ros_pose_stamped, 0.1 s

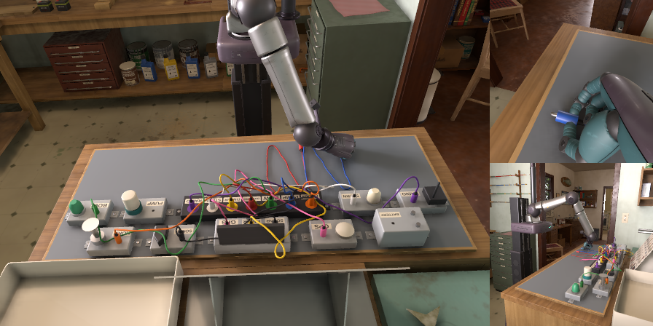R 412 282 911, -53 4 -85, 4 100 2, 2, tips 18 34 106, 19 57 108, 7 44 64, -10 41 57, -22 40 52. Base. Camera 1318 32 1708, -73 -5 -68, 0 100 -6
pose: {position: {x: 0.4117, y: 0.2820, z: 0.9106}, orientation: {x: -0.017, y: -0.960, z: -0.014, w: 0.277}}
gripper: {position: 0.0017}
thumb: {thumb_x: 0.0176, thumb_y: 0.0338, thumb_z: 0.1062}
index: {index_x: 0.0185, index_y: 0.0574, index_z: 0.1075}
middle: {middle_x: 0.0065, middle_y: 0.0435, middle_z: 0.0642}
ring: {ring_x: -0.0098, ring_y: 0.0409, ring_z: 0.0574}
little: {little_x: -0.0216, little_y: 0.0402, little_z: 0.0521}
base: {forward: 0.0000, left: 0.0000, turn_left: 0.000}

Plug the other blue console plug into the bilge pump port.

pose: {position: {x: 0.4187, y: 0.2676, z: 0.9464}, orientation: {x: -0.048, y: -0.963, z: -0.003, w: 0.266}}
gripper: {position: 0.0000}
thumb: {thumb_x: 0.0195, thumb_y: 0.0461, thumb_z: 0.0996}
index: {index_x: 0.0214, index_y: 0.0450, index_z: 0.1002}
middle: {middle_x: 0.0065, middle_y: 0.0446, middle_z: 0.0632}
ring: {ring_x: -0.0098, ring_y: 0.0419, ring_z: 0.0564}
little: {little_x: -0.0213, little_y: 0.0404, little_z: 0.0518}
